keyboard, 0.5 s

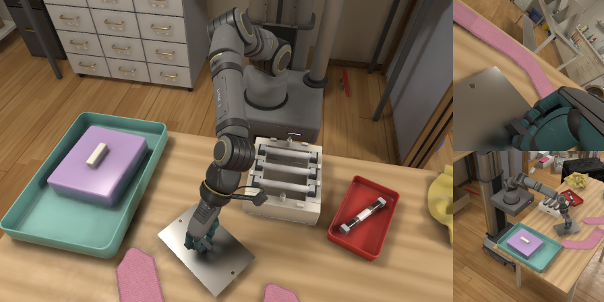R -53 658 319, 0 100 0, -68 0 -73, 7, tips 13 29 104, 17 50 105, 3 49 105. Base. Camera 689, -1 75 66, 100 1 0

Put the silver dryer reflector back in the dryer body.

> d1 r8 x7
